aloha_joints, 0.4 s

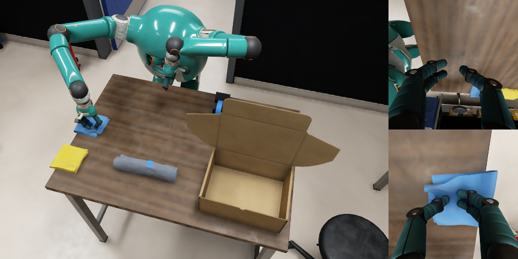R joints 135 65 -108 89 -69 73 -44, 583 -207 19, 3 -1 -100, 0 -100 1, 12, tips 0 -15 145, 12 14 146, -12 14 146. L joints 149 77 -87 122 -51 81 75, 377 107 174, -4 -20 -98, 100 -1 -4, 23, tips 0 21 146, 12 -20 147, -12 -19 147. Torso joints 351. Base. Camera 1321 470 1184, -58 -15 -80, -25 97 1
[2.605, 1.339, -1.518, 2.122, -0.895, 1.415, 1.308, 0.18, 0.000, 0.021, 0.146, 0.012, -0.020, 0.147, -0.012, -0.019, 0.147, 2.361, 1.128, -1.883, 1.549, -1.210, 1.279, -0.770, 0.10, 0.000, -0.015, 0.145, 0.012, 0.014, 0.146, -0.012, 0.014, 0.146, 0.351, 0.000, 0.000, 0.000]

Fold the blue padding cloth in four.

[2.606, 1.339, -1.517, 2.122, -0.894, 1.415, 1.309, 0.18, 0.000, 0.021, 0.146, 0.012, -0.019, 0.147, -0.012, -0.019, 0.146, 2.378, 1.135, -1.874, 1.546, -1.202, 1.308, -0.775, 0.13, 0.000, -0.018, 0.146, 0.012, 0.017, 0.146, -0.012, 0.017, 0.147, 0.351, 0.000, 0.000, 0.000]
